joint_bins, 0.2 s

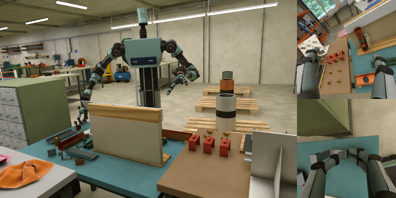R joints -34 50 83 32 -45 -149, 235 -597 23, 11 -27 -96, -91 37 -21, 13, tips 0 -15 146, 12 14 146, -12 14 146. L joints -15 35 130 17 -42 76, 535 287 366, 91 -14 -39, -34 -78 -52, 126, tips 0 75 145, 12 -74 147, -12 -74 147. Torso joints 817. Base. Camera 1850 320 614, -96 -17 -23, -16 99 -6

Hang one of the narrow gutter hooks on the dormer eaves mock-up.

128 128 128 128 128 128 10 128 129 128 128 126 128 128 127 128 128 128 128 128 128 128 255 128 128 128 128 128 128 128 128 128 128 128 128 128
